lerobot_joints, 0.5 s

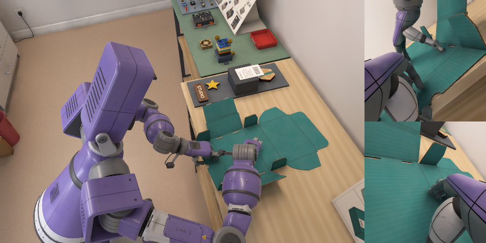R joints 98 39 -71 101 63 -60 16, 565 -53 869, 2 1 -100, 72 69 2, 96, tips 14 -23 117, 21 115 118, 4 116 119, -13 117 115. L joints 70 30 -70 139 -1 -93 63, 424 -2 859, 30 -8 -95, -91 26 -31, 20, tips 16 -22 106, 17 -70 107, 6 -44 73, -10 -40 65. Torso joints 364. Base. Camera 200 -595 1898, 15 62 -77, 93 -34 -10
{"right_j1.pos": 98.4, "right_j2.pos": 38.7, "right_j3.pos": -71.5, "right_j4.pos": 100.8, "right_j5.pos": 62.8, "right_j6.pos": -60.2, "right_j7.pos": 16.4, "right_grip.pos": 100, "right_thumb_x.pos": 13.8, "right_thumb_y.pos": -22.6, "right_thumb_z.pos": 117.3, "right_index_x.pos": 20.6, "right_index_y.pos": 115.3, "right_index_z.pos": 118.3, "right_middle_x.pos": 3.6, "right_middle_y.pos": 116.1, "right_middle_z.pos": 118.5, "right_ring_x.pos": -12.7, "right_ring_y.pos": 117.5, "right_ring_z.pos": 115.4, "left_j1.pos": 69.5, "left_j2.pos": 30.5, "left_j3.pos": -69.7, "left_j4.pos": 138.7, "left_j5.pos": -0.7, "left_j6.pos": -92.8, "left_j7.pos": 62.6, "left_grip.pos": 21, "left_thumb_x.pos": 16.4, "left_thumb_y.pos": -21.8, "left_thumb_z.pos": 105.9, "left_index_x.pos": 16.9, "left_index_y.pos": -70.4, "left_index_z.pos": 107.1, "left_middle_x.pos": 6.1, "left_middle_y.pos": -43.7, "left_middle_z.pos": 73.5, "left_ring_x.pos": -10.0, "left_ring_y.pos": -40.3, "left_ring_z.pos": 65.4, "t1.pos": 364.5, "forward.pos": 0.0, "left.pos": 0.0, "turn_left.pos": 0.0}

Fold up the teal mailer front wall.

{"right_j1.pos": 98.1, "right_j2.pos": 38.3, "right_j3.pos": -71.9, "right_j4.pos": 99.9, "right_j5.pos": 63.1, "right_j6.pos": -60.3, "right_j7.pos": 15.9, "right_grip.pos": 100, "right_thumb_x.pos": 15.3, "right_thumb_y.pos": -22.5, "right_thumb_z.pos": 117.4, "right_index_x.pos": 20.5, "right_index_y.pos": 114.7, "right_index_z.pos": 118.3, "right_middle_x.pos": 4.4, "right_middle_y.pos": 115.5, "right_middle_z.pos": 119.5, "right_ring_x.pos": -12.7, "right_ring_y.pos": 117.4, "right_ring_z.pos": 115.4, "left_j1.pos": 70.8, "left_j2.pos": 30.1, "left_j3.pos": -68.0, "left_j4.pos": 138.5, "left_j5.pos": 1.6, "left_j6.pos": -93.3, "left_j7.pos": 61.8, "left_grip.pos": 23, "left_thumb_x.pos": 16.4, "left_thumb_y.pos": -21.6, "left_thumb_z.pos": 106.7, "left_index_x.pos": 16.0, "left_index_y.pos": -73.0, "left_index_z.pos": 107.8, "left_middle_x.pos": 6.1, "left_middle_y.pos": -43.7, "left_middle_z.pos": 73.9, "left_ring_x.pos": -10.0, "left_ring_y.pos": -40.1, "left_ring_z.pos": 65.6, "t1.pos": 364.3, "forward.pos": -0.1, "left.pos": 0.0, "turn_left.pos": 0.0}
